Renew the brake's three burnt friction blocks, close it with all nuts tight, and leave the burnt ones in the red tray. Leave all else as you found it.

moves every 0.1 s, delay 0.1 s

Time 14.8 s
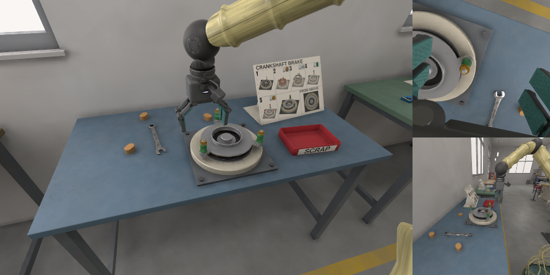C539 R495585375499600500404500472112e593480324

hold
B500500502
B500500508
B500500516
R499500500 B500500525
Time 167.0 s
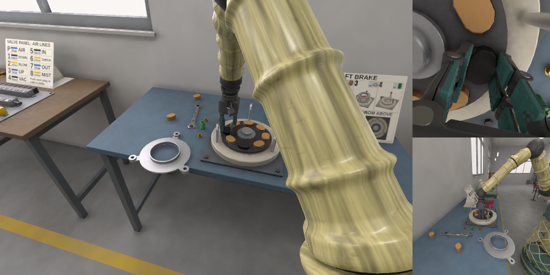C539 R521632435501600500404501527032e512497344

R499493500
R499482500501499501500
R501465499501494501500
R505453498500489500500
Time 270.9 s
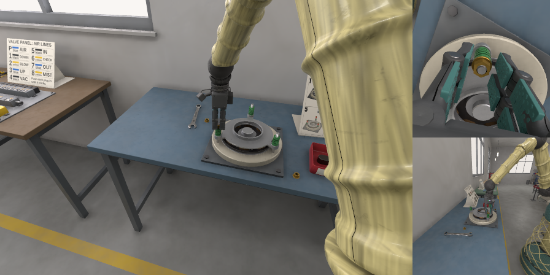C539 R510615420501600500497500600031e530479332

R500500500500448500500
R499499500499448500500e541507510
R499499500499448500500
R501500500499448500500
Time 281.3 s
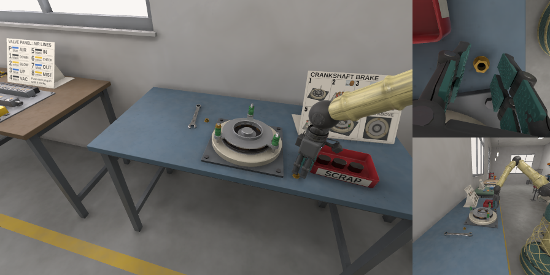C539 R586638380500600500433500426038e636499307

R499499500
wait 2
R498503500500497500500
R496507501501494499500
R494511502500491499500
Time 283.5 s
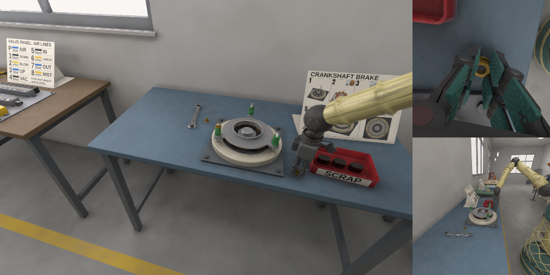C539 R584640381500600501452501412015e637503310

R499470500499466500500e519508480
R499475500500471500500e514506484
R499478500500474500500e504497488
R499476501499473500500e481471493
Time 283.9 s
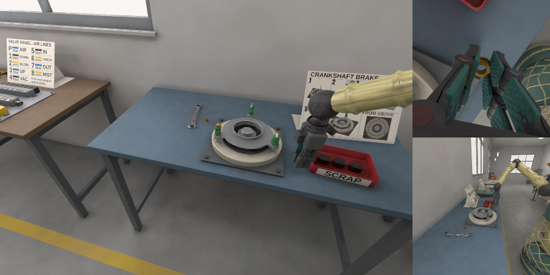C539 R584628381500600501498501400015e645506301

R498474502499468500500e460451496
R496472503500465500500e451446496
R494471505500462500500e458458496
R493472508500458500500e469472496
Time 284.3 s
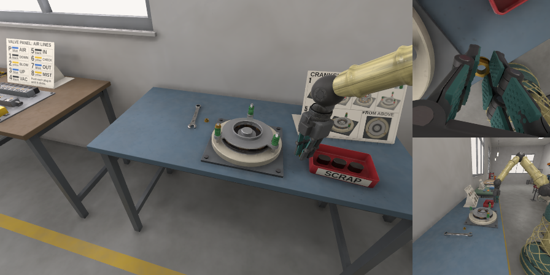C539 R583618382500600500544500410015e632489299

R492477512500454500500e489491499
R489481516499453500500e511510503
R485483519499453500500e521522510
R482488522500453501500e519526516
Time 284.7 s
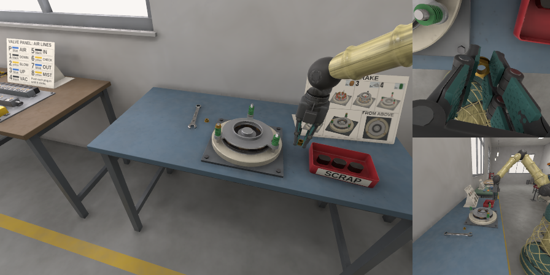C539 R579608388501600500591499458015e626484299

R480492526500454501500e514526521
R479496527500455500500e508526527
R482499523500464500500
R487500516500475501500e505519517
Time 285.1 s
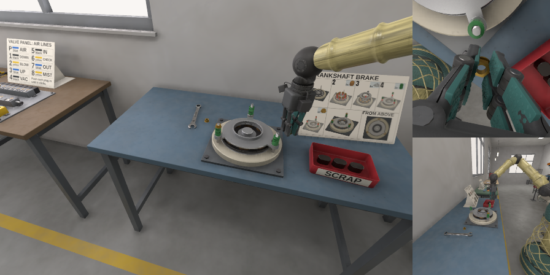C539 R571605399501600500597499524015e632495308

R492499508501486501500e508516509
R497499503e506509503
hold
R499500500500500500500
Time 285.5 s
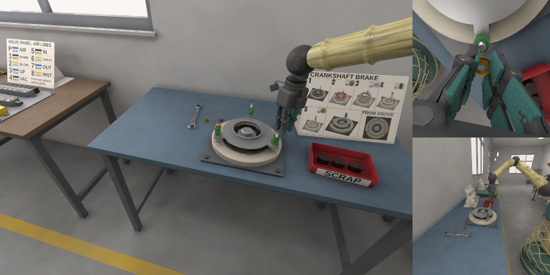C539 R568605402500600500591500541015e633501313

hold
hold
R498502501e502506503
R495507504e506515509
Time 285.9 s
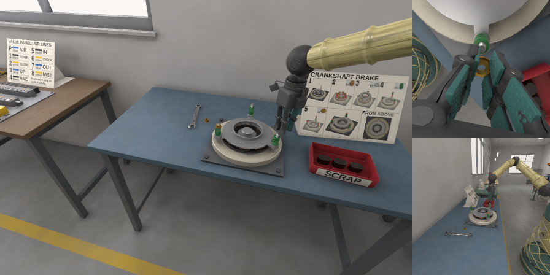C539 R568605402500600500591500541015e634501313

R495512506e505516512
R495514507e500510512
R496513504
R497510501
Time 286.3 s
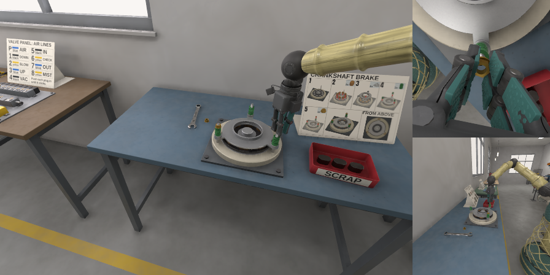C539 R566610405500600500591500541015e635506317

R499508499
R500508499
R500506500
R499503499
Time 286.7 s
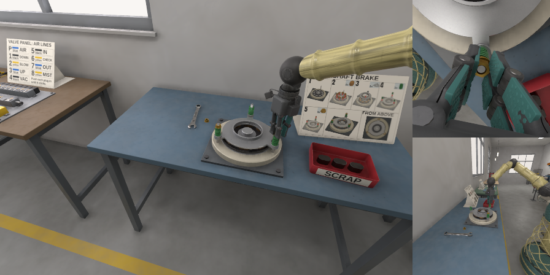C539 R566613405500600500591500541015e634507319

hold
hold
R499503499500514500500
R499503499500529500500
R499503499500542500500
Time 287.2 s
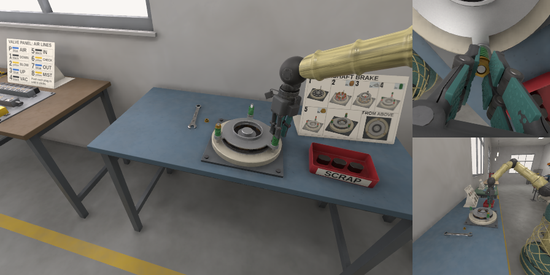C539 R566613405500600501594500534015e633506319

R499503499500551500500e478478501
R499503499500555499500
R499503499500556499500
R499503499500556499500
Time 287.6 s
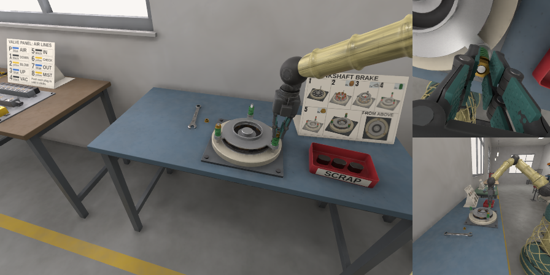C539 R566613405500600500594500465015e625497319

R499503499500556500500e464474501
R499502499500556500500
R499502499500556499500
R499502499500557499500
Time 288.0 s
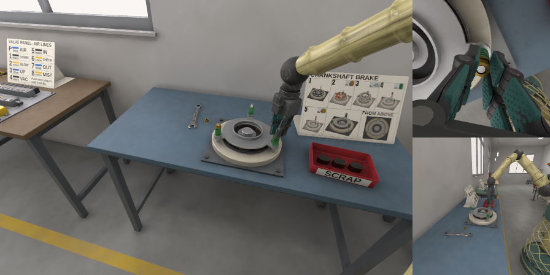C539 R566613405499600501528501404015e605482319

R499502499500556499500e454480504
R499502499499556499500
R499502499499555499500
R499501499500556499500
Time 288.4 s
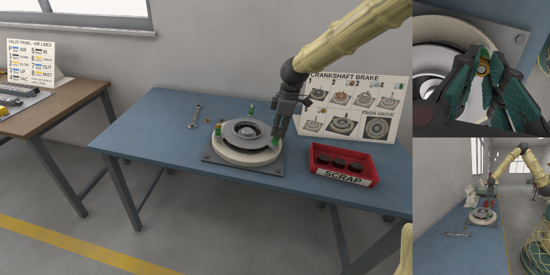C539 R566614405499600500458500409015e591476319

R499501499500556499500
R499501499500556499500
R499501499500556499500
R499501499500555499500
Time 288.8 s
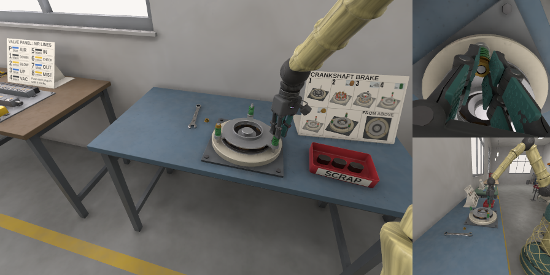C539 R566614405499600500402499479015e565470321

R499501499500556499500
R499501499500556499500
R499500499500556499500
R499500499500556499500
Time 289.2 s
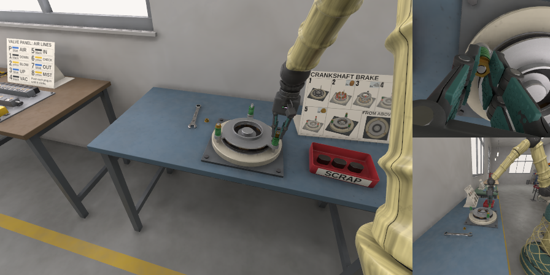C539 R566614405500600501413499549015e550470323

R499500499500555499500
R499500499500555500500
R499500499500555500500
R498500499499555499500
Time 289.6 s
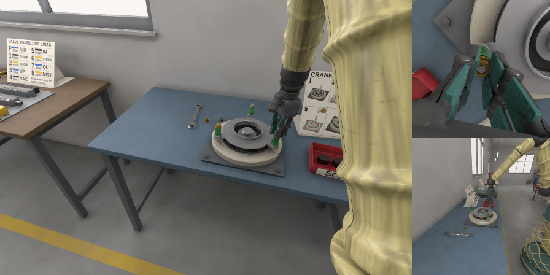C539 R566614405499600501477499597015e530474326

R498500499499555499500
R498500499500556499500
R498500499500556499500
R498499499500555499500
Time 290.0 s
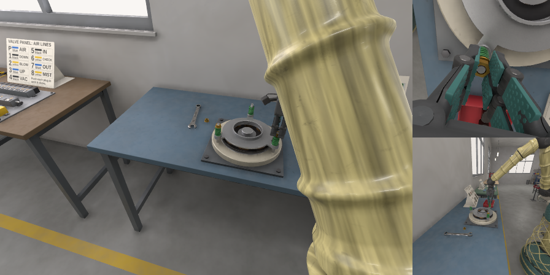C539 R566614405500600500556500583015e510482329

R498499499500554499500
R498499499500551500500
R498499499500548500500e477519505
R498499499500543499500e492507501
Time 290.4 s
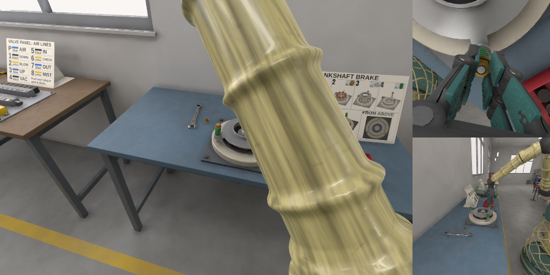C539 R566614405500600500598500518015e496493332

R498499499500538499516e504495498
R498499499500526500500
hold
R499500500500502500500
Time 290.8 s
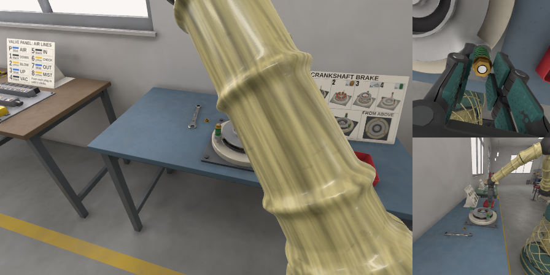C539 R566614405500600500594500465031e494494332

hold
hold
hold
hold
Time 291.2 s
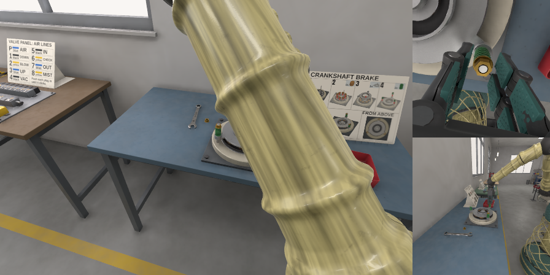C539 R566614405500600500593500463031e494494332

R500500500500487500500
R500500500500473500500
R501499500500460501500
R501499499500452501500
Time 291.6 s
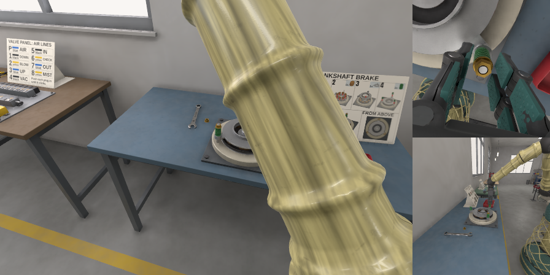C539 R566615405500600500599500489031e497491331

R501499500500448500500
R500500499500447500500
R499499500499447500500
R500499500499447500500
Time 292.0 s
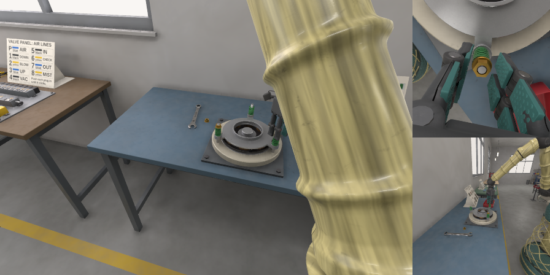C539 R566615405500600500579500562031e512481329

R500499500500447500500
R500500499500448501500
R500500499500448501500
R501500500500448500500
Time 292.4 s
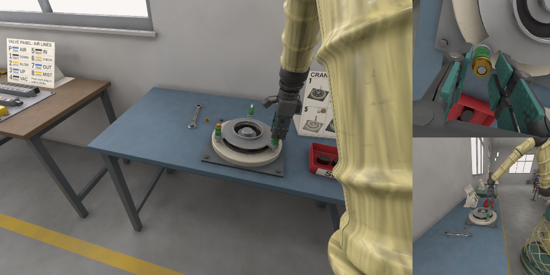C539 R566614405500600500511500599031e530474326

R500499500500448500500e548492494
R500499500499447500500
R501499500499448500500
R500500500500447500500
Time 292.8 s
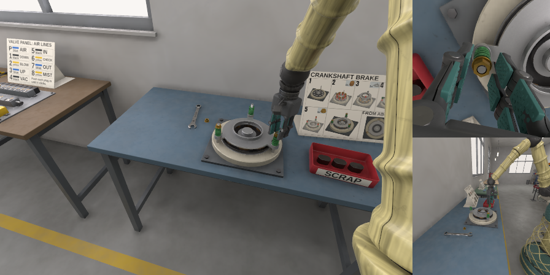C539 R566614405500600500437500578031e550470323

R499500500500448501500
R500500499499448501500
R500500499499447500500
R500500500500447500500e549509495
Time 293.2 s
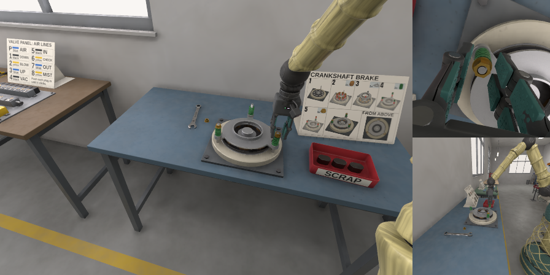C539 R566614405500600500401500510031e570471321

R500500500500448500500
R500499500500448501500
R500500499499448500500
R500500499499447500500
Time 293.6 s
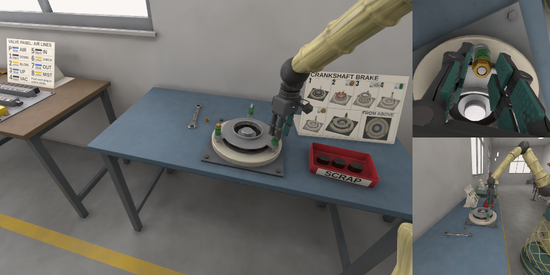C539 R566614405500600500423500437031e590475319

R499500500500447500500
R500500500500448501500e545525498
R500500499499448501500
R500500500499447500500
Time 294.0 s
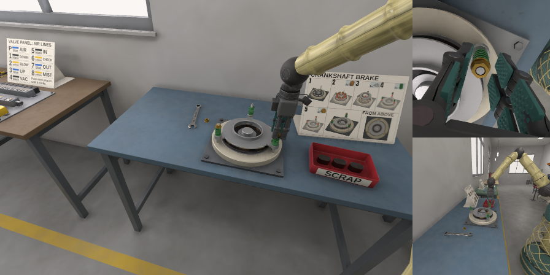C539 R567614405500600500491500400031e608484319

R499500500500447500500e535527500
R499500499500447500500
R500500499500447501500
R500500500499449501500e527527501
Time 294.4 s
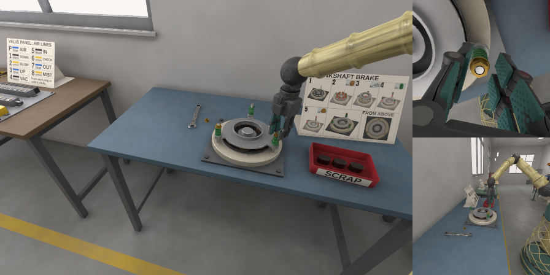C539 R567614405500600500565500424031e624496318

R499500500499456500500
R499500499500466500500
R499499499500481500500
hold
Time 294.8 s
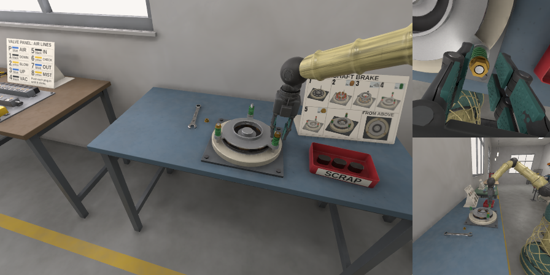C539 R567614405500600500596500472031e633505319

hold
R499500500500500500469
hold
hold
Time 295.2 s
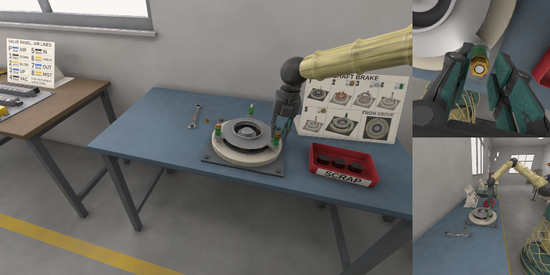C539 R567614405500600500597500475021e633505319

hold
R502499499500502500500
R502499499500513499500e497496499
R501500499500527499500
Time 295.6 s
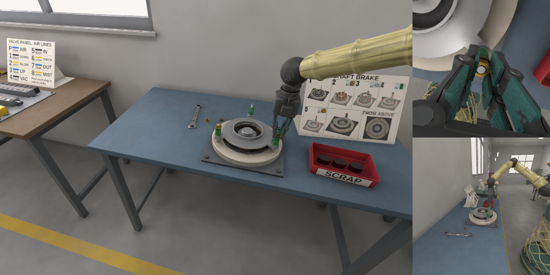C539 R566614405499600500596501472015e633506319

R501500499500540499500
R501500499500549499500
R502500499500553499500e473473499
R502500499500554499500
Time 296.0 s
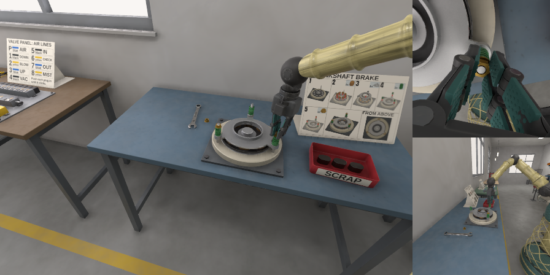C539 R566614405499600500562501421015e627498319

R502500499500554498500e466472500
R502500499500554498500
R502500499500554498500
R502500499500554499500
